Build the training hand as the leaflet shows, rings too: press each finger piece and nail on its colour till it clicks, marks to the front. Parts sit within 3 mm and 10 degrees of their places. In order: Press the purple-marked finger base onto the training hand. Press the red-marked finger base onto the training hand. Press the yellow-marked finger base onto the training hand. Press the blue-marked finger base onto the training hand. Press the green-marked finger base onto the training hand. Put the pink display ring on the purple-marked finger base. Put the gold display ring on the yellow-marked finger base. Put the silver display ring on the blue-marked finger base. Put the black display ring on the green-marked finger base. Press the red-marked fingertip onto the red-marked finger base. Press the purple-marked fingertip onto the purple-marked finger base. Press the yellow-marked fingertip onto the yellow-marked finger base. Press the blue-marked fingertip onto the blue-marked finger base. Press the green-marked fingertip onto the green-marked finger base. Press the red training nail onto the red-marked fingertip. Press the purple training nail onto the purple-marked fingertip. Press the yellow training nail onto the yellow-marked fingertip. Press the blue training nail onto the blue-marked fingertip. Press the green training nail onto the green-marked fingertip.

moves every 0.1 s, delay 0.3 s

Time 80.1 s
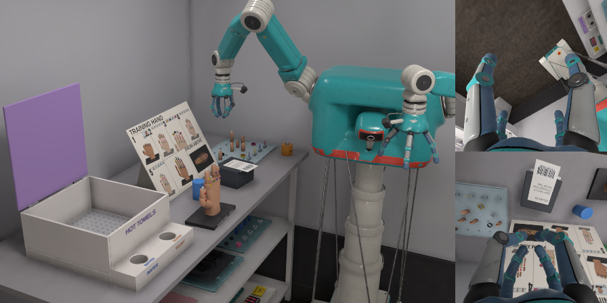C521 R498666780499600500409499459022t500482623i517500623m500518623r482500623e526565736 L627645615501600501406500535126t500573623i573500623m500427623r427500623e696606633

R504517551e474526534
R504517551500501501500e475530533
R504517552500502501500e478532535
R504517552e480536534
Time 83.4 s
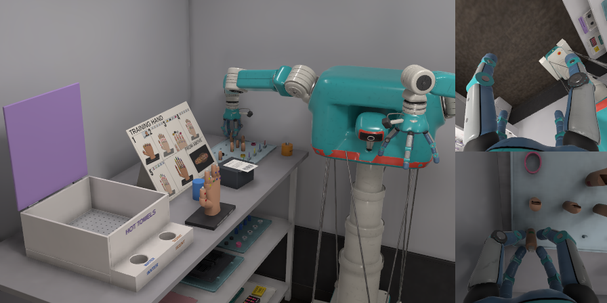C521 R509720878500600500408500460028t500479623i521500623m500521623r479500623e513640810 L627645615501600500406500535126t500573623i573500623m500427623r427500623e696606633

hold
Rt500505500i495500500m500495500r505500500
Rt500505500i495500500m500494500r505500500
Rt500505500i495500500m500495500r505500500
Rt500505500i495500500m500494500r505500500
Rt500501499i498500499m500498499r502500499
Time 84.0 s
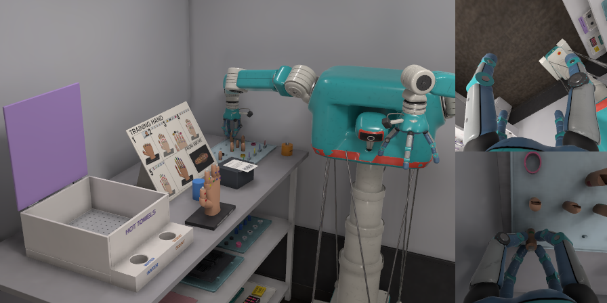C521 R509720878500600500408500460018t500484623i516500623m500516623r484500623e513640810 L627645615501600500406500535126t500573623i573500623m500427623r427500623e696606633

Rt500507496i489500494m500489494r510500494
Rt500513492i481500488m500480487r519500488
Rt500518489i475500484m500475483r524500484
R500495500t500517490i476500485
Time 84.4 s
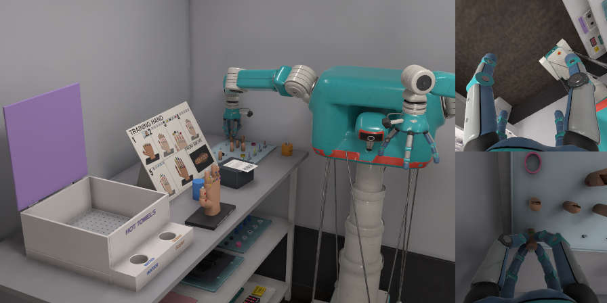C521 R509720878500600500408500460015t500486624i514500624m500514624r486500624e513640810 L627645615501600500406500535126t500573623i573500623m500427623r427500623e696606633

R500488500i477500485m500477485r522500486
R500479501
R501471501
R502467493
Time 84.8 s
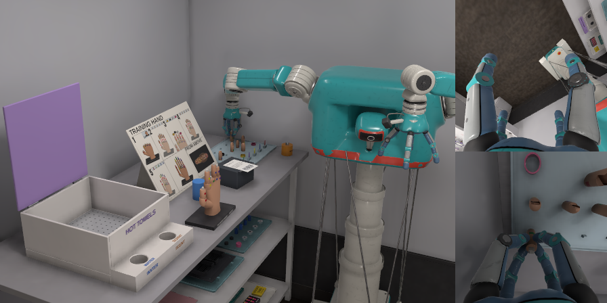C521 R509719877500600500408500460011t500488623i513500623m500513623r488500622e513640810 L627645615501600500406500535126t500573623i573500623m500427623r427500623e696606633

R504466481
R505470468
R505477458
R503482451
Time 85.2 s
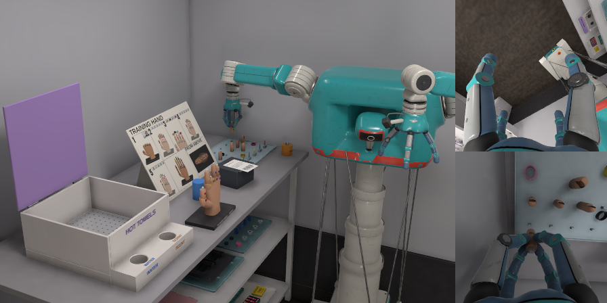C521 R509706875500600500408500460011t500488623i513500623m500513623r488500622e509632807 L627645615501600500406500535126t500573623i573500623m500427623r427500623e696606633

R500485448
R498486448
R496487449
R494488449
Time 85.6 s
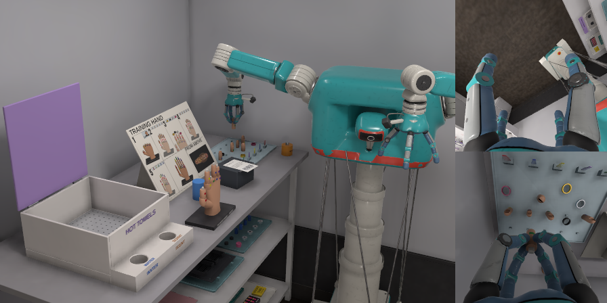C521 R511698859499600500408500460011t500488623i513500623m500513623r488500622e501614793 L627645615501600500406500535126t500573623i573500623m500427623r427500623e696606633

R493488449500499499500
R493488449e507468465
R493488449
R493488449
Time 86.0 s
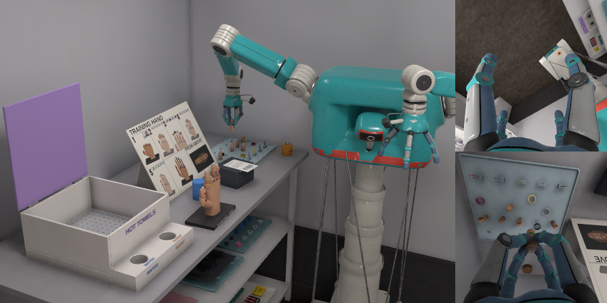C521 R509693836500600500408500460011t500488623i513500623m500513623r488500622e501595779 L627645615501600500406500535126t500573623i573500623m500427623r427500623e696606633

R493488449
R493488449
R493488449
R493488449
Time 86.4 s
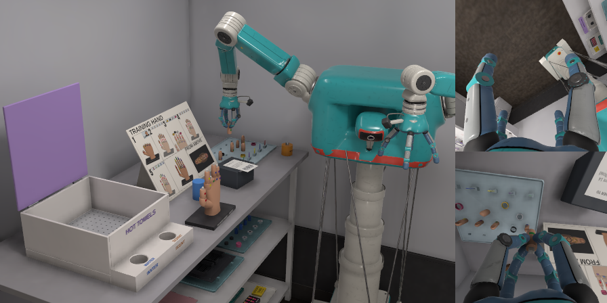C521 R505687810500600501409500459011t500488623i513500623m500513623r488500622e506581763 L627645615501600500406500535126t500573623i573500623m500427623r427500623e696606633

R493488449499499500500
R493488449
R493488449
R493488449e528497457
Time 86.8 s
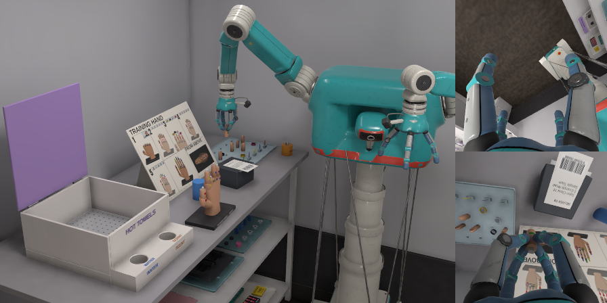C521 R503683791500600501409500459011t500488623i513500623m500513623r488500622e513573745 L627645615501600500406500535126t500573623i573500623m500427623r427500623e696606633

R494488449500499500500e531500458
R494488450e532503459
R493488449e532505463
R493488449e532507466
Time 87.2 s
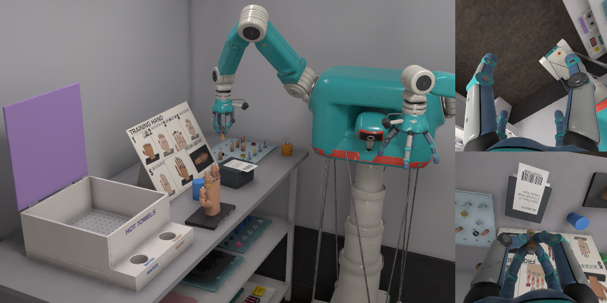C521 R499678765500600501409500458011t500488623i513500623m500513623r488500622e524571725 L627645615501600500406500535126t500573623i573500623m500427623r427500623e696606633

R493487449e531509470
R493488450e529510475
R493488450499500499500e526511479
R493488450e524512481
